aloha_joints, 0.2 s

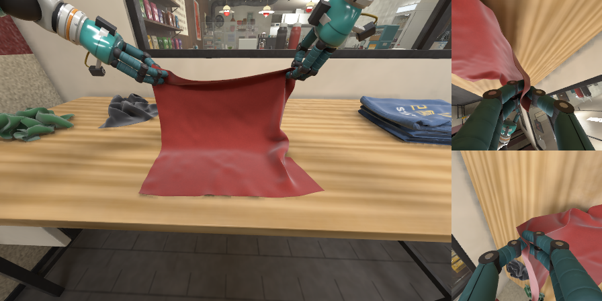R joints 63 46 -33 91 58 -80 -139, 620 -173 1002, 51 24 -83, -85 2 -52, 0, tips 0 -6 145, 12 1 146, -12 2 147. L joints 67 58 -53 72 -59 51 10, 625 170 997, 34 -75 -57, 92 16 35, 0, tips 0 6 146, 12 -4 148, -12 -4 148. Torso joints 486. Base. Head 0 35. Camera 196 0 1060, 82 0 -57, 0 -100 0
[1.169, 1.009, -0.931, 1.262, -1.022, 0.886, 0.177, 0.00, 0.000, 0.006, 0.146, 0.012, -0.004, 0.148, -0.012, -0.004, 0.148, 1.097, 0.796, -0.578, 1.581, 1.006, -1.394, -2.431, 0.00, 0.000, -0.006, 0.145, 0.012, 0.001, 0.146, -0.012, 0.002, 0.147, 0.486, 0.000, 0.000, 0.000, 0.000, 0.610]

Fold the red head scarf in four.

[1.158, 1.061, -0.915, 1.346, -1.012, 0.881, 0.203, 0.00, 0.000, -0.006, 0.140, 0.012, 0.006, 0.143, -0.012, 0.005, 0.143, 1.106, 0.826, -0.564, 1.640, 1.033, -1.455, -2.391, 0.00, 0.000, 0.003, 0.141, 0.012, -0.006, 0.143, -0.012, -0.006, 0.143, 0.486, 0.000, 0.000, 0.000, -0.001, 0.609]
